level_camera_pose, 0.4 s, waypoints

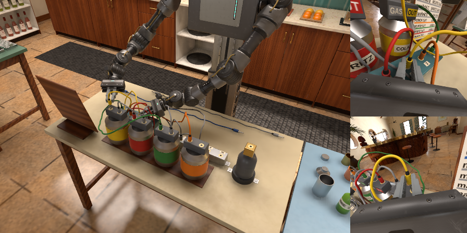R -307 697 980, 0 16 -99, -100 0 0, 15. L -179 845 1044, -91 34 -23, -24 0 97, 14. Base. Camera 935, 0 63 77, 100 0 0
R423674495500516401400500500015 L455711511409534477476500597014 B500500500

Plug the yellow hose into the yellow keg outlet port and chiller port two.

R423676495500516401400500500000 L455713511409536478476500597000
